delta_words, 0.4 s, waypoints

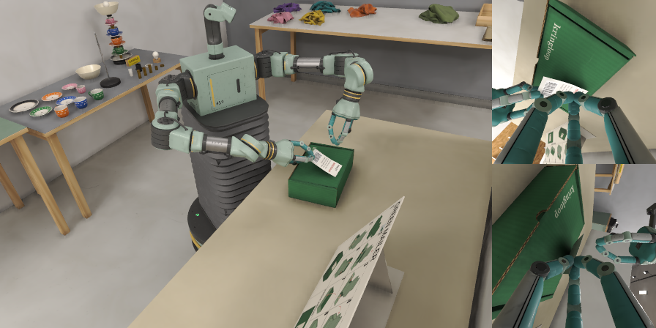R 161 744 1073, 87 41 29, 48 -85 -23, 0, tips 0 -9 147, 6 4 147, -7 4 147. L 264 716 1118, -29 93 -22, 78 36 52, 0, tips 0 7 147, 6 -4 147, -6 -4 147. Base. Camera 878, -5 58 82, 100 8 0

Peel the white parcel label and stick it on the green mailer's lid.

R left 10 down 31 away 5 tipnear 10 ccw 1 tipleft 9t500505497i495496497m505496497 L right 0 open 1t500497498i495503497m506503497 B500500500
